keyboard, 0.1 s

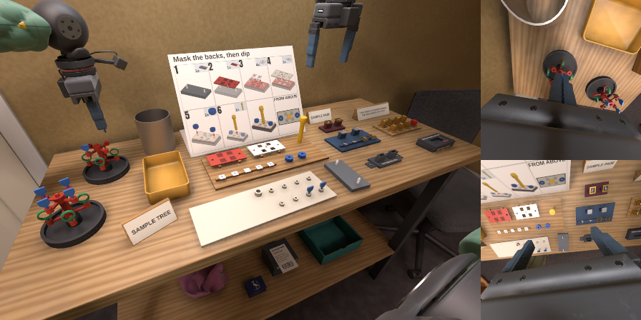R 229 124 624, 0 100 0, 88 0 48, 110. L -348 250 502, 0 100 0, 40 0 -92, 2. Camera 390, 0 58 81, 100 0 0

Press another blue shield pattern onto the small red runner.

L> a2 f8 w1 x2
